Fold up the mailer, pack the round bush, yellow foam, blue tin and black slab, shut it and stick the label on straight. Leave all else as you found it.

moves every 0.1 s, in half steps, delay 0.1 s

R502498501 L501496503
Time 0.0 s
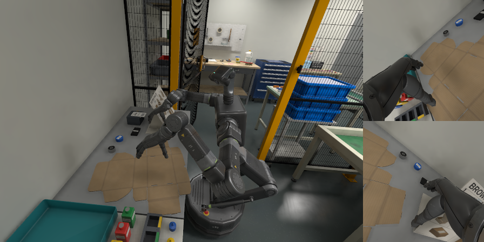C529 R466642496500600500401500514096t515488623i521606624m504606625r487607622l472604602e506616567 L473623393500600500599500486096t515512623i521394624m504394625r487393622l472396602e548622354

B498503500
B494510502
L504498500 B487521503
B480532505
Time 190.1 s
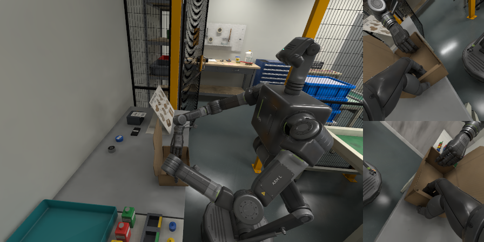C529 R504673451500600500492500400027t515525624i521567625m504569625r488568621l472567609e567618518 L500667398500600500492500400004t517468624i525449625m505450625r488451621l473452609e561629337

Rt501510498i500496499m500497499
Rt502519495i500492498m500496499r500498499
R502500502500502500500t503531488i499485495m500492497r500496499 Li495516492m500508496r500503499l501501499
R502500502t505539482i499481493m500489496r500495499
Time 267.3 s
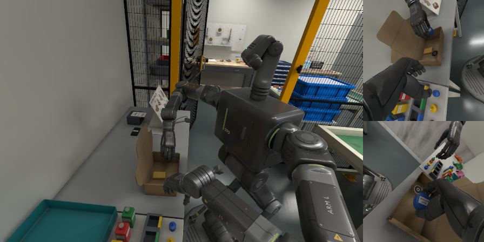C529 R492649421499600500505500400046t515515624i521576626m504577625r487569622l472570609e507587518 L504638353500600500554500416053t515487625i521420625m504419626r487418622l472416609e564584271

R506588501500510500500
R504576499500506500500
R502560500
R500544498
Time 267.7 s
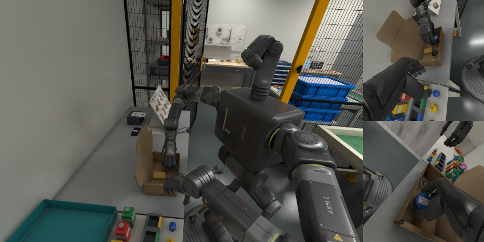C529 R494666421500600500497500400046t515515624i521576626m504577625r487569622l472570609e508594517 L504638353500600500554500416053t515487625i521420625m504419626r487418622l472416609e564584271

R500534498
hold
R500506500i500481496m500488496
hold
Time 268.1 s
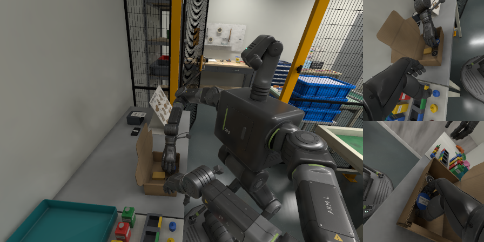C529 R494673421500600500496500400046t515515624i521576626m504577625r488569622l472570609e508598516 L504638353500600500554500416053t515487625i521420625m504419626r487418622l472416609e564584271

hold
hold
hold
R500500498
hold
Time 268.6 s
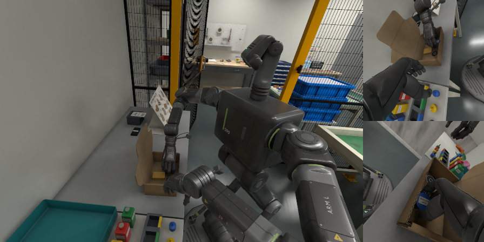C529 R493673421500600500496500400046t515515624i522575626m503576625r488569622l472570609e508598516 L504638353500600500554500416053t515487625i521420625m504419626r487418622l472416609e564584271

hold
R500498500
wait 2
Rt500515498i499491499m500494499
Rt500501500i500499500m500499500
Rt500499500i500501500m500501500r500501500l500501500
Rt500499500i500501500m500502500r500502500l500502500
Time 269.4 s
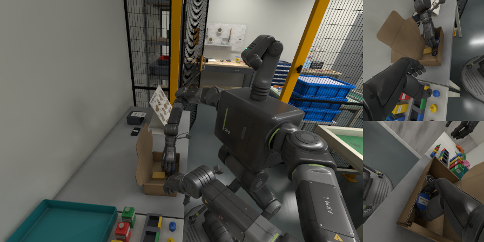C529 R493673421500600500496500400048t515513625i522576626m503577625r488569622l472570609e508598516 L504638353500600500554500416053t515487625i521420625m504419626r487418622l472416609e564584271

Rt500499500i500502500m500502500r500503500l500503500
Rt500498500i500503500m500503500r500504500l500504500
Rt500495500i500507500m500506500r500511500l500511500
Rt500497500i500505500m501504500r500512500l500513500
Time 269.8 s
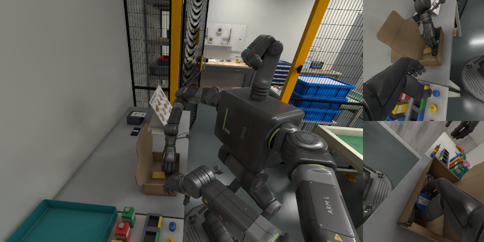C529 R493673421500600500496500400053t515511625i522579626m503580625r488573622l472574609e508598516 L504638353500600500554500416053t515487625i521420625m504419626r487418622l472416609e564584271

Rt500499500
hold
Rt500501500i499500500
hold
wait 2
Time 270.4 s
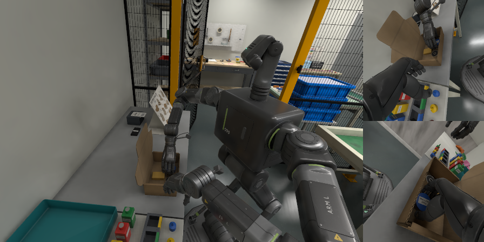C529 R493673421500600500496500400058t515510624i521583626m504583625r488584622l472586609e508598516 L504638353500600500554500416053t515487625i521420625m504419626r487418622l472416609e564584271

R500472498
R498440498500498500500
R492406503500492500500
R488392512500486500500
R486398541500484500500
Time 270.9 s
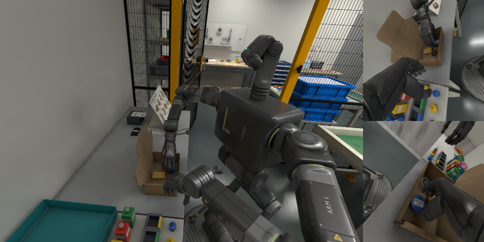C529 R493664421500600500498500400058t515510625i521583626m504583625r488584622l472586609e508593517 L504638353500600500554500416053t515487625i521420625m504419626r487418622l472416609e564584271

R487420571500486500500
R488450601500486500500
R488474615500488500500
R489490623502490498500
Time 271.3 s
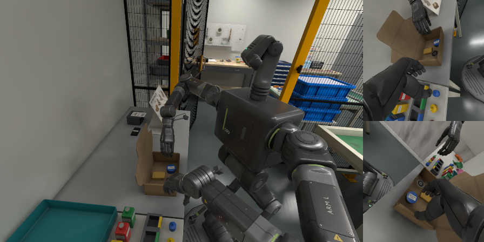C529 R490648433500600500508500400058t515510625i521583626m504583625r488584622l472586609e514573523 L504638353500600500554500416053t515487625i521420625m504419626r487418622l472416609e564584271

R487496622502494498500
R478496621500498500500
R468498616500506500500
R452498609500520500500
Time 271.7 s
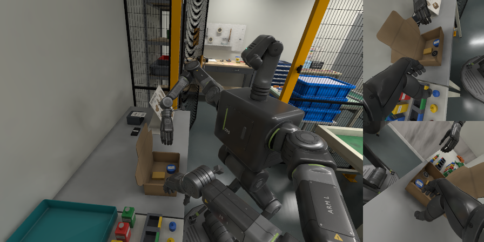C529 R487646457500600500513500401058t515510625i521583626m504583625r488584622l472586609e525555526 L504638353500600500554500416053t515487625i521420625m504419626r487418622l472416609e564584271

R438498593502532500500
R426500570502540500500
R421500549502542500500
R417502527502542500500
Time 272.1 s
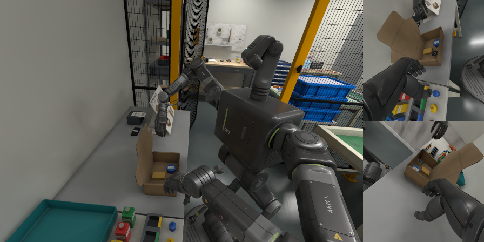C529 R474646477500600499491499400058t515510625i521583626m504583625r488584622l472586609e529554526 L504638353500600499554500416053t515487625i521420625m504419626r487418622l472416609e564584271

R415502511502542500500
R411502500500544500500
R410502492500544502500
R411504488500542502500
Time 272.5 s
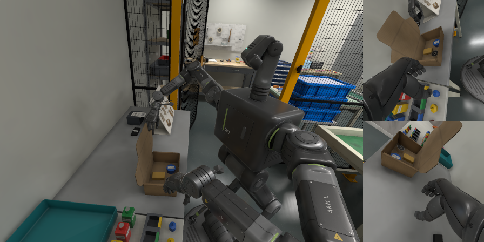C529 R457647479501600499463500407058t515510625i521583626m504583625r488584622l472586609e524559526 L504638353500600499554500416053t515487625i521420625m504419626r487418622l472416609e564584271

R412506483500542502500
R417506485500542502500
R425504487500544502500
R437502496502544502500
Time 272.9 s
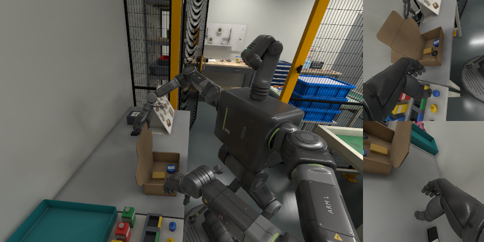C529 R443648477501600499441500419058t515510625i521583626m504583625r488584622l472586609e518566525 L504638353500600499554499416053t515487625i521420625m504419626r487418622l472416609e564584271

R447500500502544502500
R459498507500542502500
R465498510500542500500
R470498515500542500500
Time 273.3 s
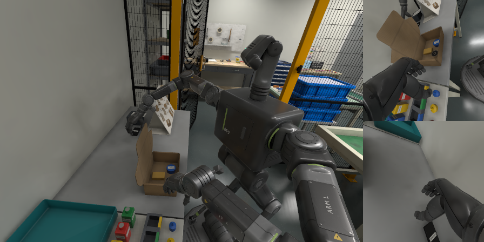C529 R431649478500600500420500439058t515510625i521583626m504583625r488584622l472586609e515571524 L504638353500600499554499416053t515487625i521420625m504419626r487418622l472416609e564584271

R472496517500544500500
R476496518500544502500
R478496518500542502500
R479496520500542502500
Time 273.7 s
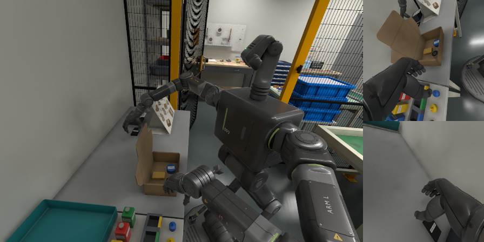C529 R425649481500600500405500468058t515510625i521583626m504583625r488584622l472586609e513574523 L504638353500600499554499416053t515487625i521420625m504419626r487418622l472416609e564584271

R481496521500544500500
R483496523500544500500
R483496523500544500500
R483496523500544500500
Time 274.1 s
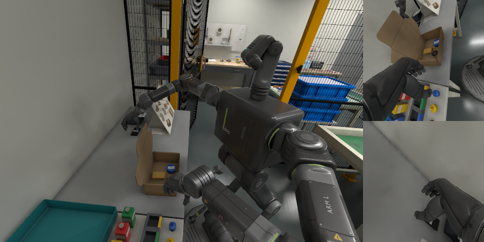C529 R421649486500600500400500496058t515510625i521583626m504583625r488584622l472586609e512577522 L504638353500600499554499416053t515487625i521420625m504419626r487418622l472416609e564584271

R485496523500544500500
R488498524502542500500
R488498526502542500500
R490500526502542500500
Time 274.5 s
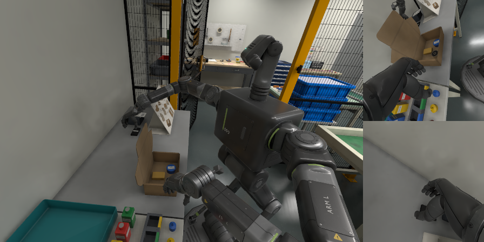C529 R418649491500600500403500525058t515510625i521583626m504583625r488584622l472586609e510581521 L504638353500600499554500416053t515487625i521420625m504419626r487418622l472416609e564584271

R492498526500544500500
R494500525500544500500
R494500527500542500500
R496502527502542500500
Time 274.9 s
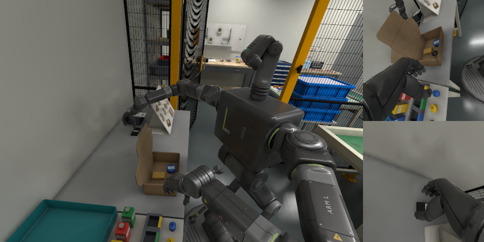C529 R417649496500600499413500549058t515510625i521583626m504583625r488584622l472586609e508585519 L504638353500600499554499416053t515487625i521420625m504419626r487418622l472416609e564584271

R496500529502542500500
R498502529500542500500
R501502530500542500500
R503504530500542500500
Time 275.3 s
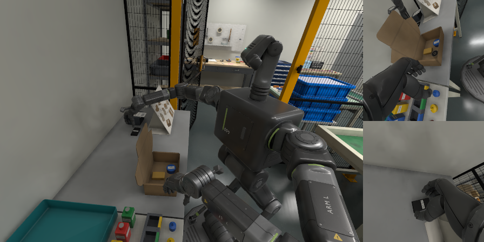C529 R416650502500600499432501574058t515510625i521583626m504583625r488584622l472586609e505591516 L504638353500600499554499416053t515487625i521420625m504419626r487418622l472416609e564584271

R503502530502542500500
R502504528502544500500
R502504528502544500500e480516479
R502506526500542500500
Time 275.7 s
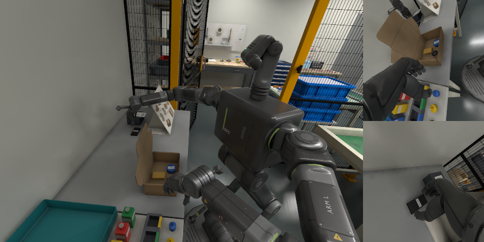C529 R416651508500600500456500590058t515510625i521583626m504583625r488584622l472586609e501595512 L504638353500600499554499416053t515487625i521420625m504419626r487418622l472416609e564584271

R504506524500542500500
R505510521500542500500
R507512519502542500500
R507512517502542500500
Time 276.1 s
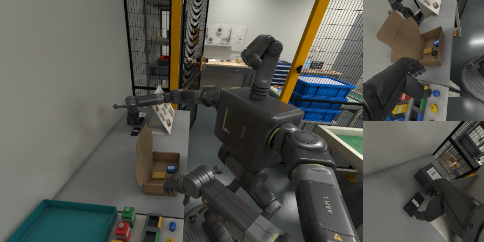C529 R417653513500600499483501599058t515510625i521583626m504583625r488584622l472586609e497598507 L504638353500600499554499416053t515487625i521420625m504419626r487418622l472416609e564584271

R506512515502540500500
R506508509500528502500
hold
hold
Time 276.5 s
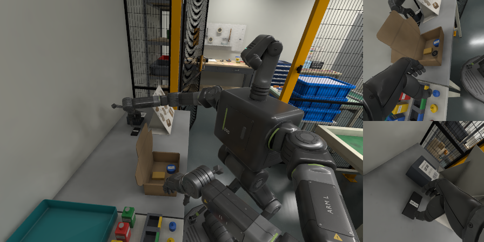C529 R417656516500600500505500600058t515510625i521583626m504583625r488584622l472586609e494600503 L503638353500600499554499416053t515487625i521420625m504419626r487418622l472416609e564584271

R502496500
hold
Rt500499500i500503499m500501500
Rt500488500i500515497m500509499r500503499
Rt498472496i500527493m500521496r500514498l499508497
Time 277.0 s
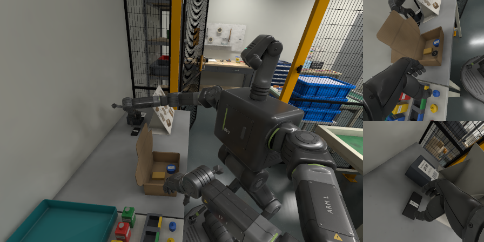C529 R417656516500600500506500600059t515510625i521584626m504583625r488584622l472586609e494601503 L504638353500600500554499416053t515487625i521420625m504419626r487418622l472416609e564584271

Rt498463488i500535487m500538488r500528494l499521491
Rt501467482i500530485m500536485r500537487l498531482
Rt501480485i500520488m500523489r500528488l499527481
Rt502492492m500511492l499517485
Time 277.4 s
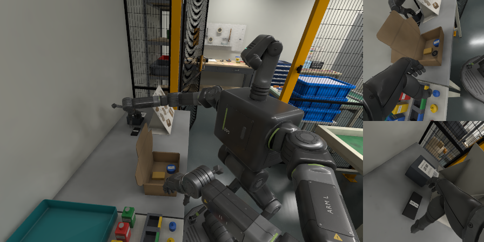C529 R417655516500600500506500600096t514468612i521624611m504624613r487617613l470612597e494600503 L504638353500600500554499416053t515487625i521420625m504419626r487418622l472416609e564584271

Rt500497497m500504497r500509494l499509490
hold
R502500500t500504505i500494505m500494506r500494505l502493507
R502504502t500511509i500489510m500488510r500488510l502490511
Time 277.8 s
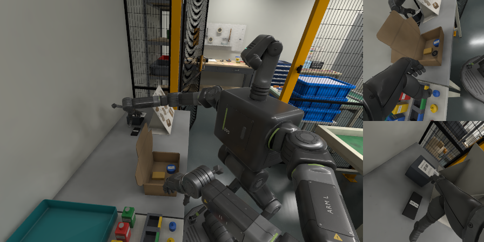C529 R417655516500600500506500600096t515464607i521629607m504630608r487629606l469625584e494600503 L503638353500600500554499416053t515487625i521420625m504419626r487418622l472416609e564584271

R503508504500502500500t500512509i500488510m500488510r500488509l502490510
R503508504t500511506i500491506m500494504r500495504l501497503
R503514504t500506504i500493504m500495504r500496502l500496503
R505528505t500504502m500496502
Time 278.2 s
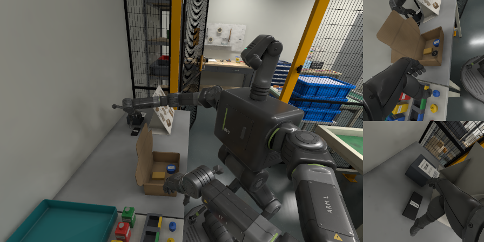C529 R417657517500600500507500600096t515477617i521616618m504618619r487618615l472615595e494601503 L503638353500600500554499416053t515487625i521420625m504419626r487418622l472416609e564584271

R505544505t500499500i500497501m500498500
R503556506t500508503i500490504m500494502r500499501
R500554502t500497498i500501500m500500501
R502544500t500502500i500502499m500501500
